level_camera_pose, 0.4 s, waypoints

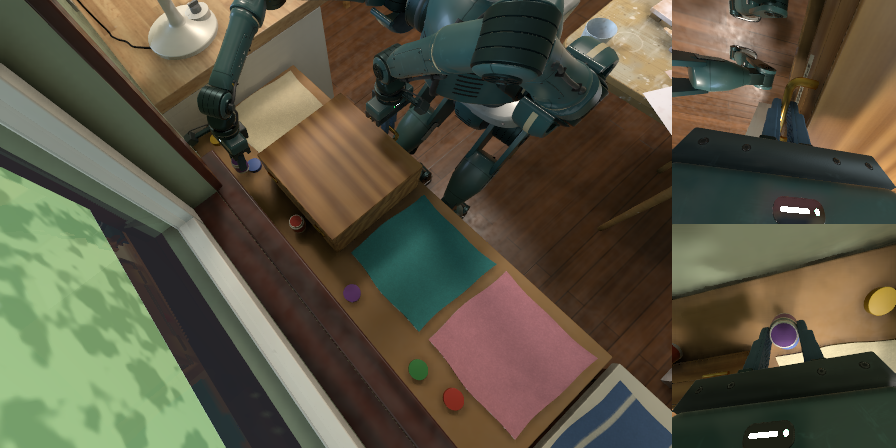R -350 765 478, -13 99 -10, -65 -1 76, 36. L 61 740 539, 1 100 0, -77 0 -64, 10. Base. Camera 829, -10 93 34, 99 10 0
R412691370487599490435499576036 L515685385501600500423500436010 B500500500

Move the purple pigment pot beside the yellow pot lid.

R402692382487599490435499576026 L515685385501600500422500437008
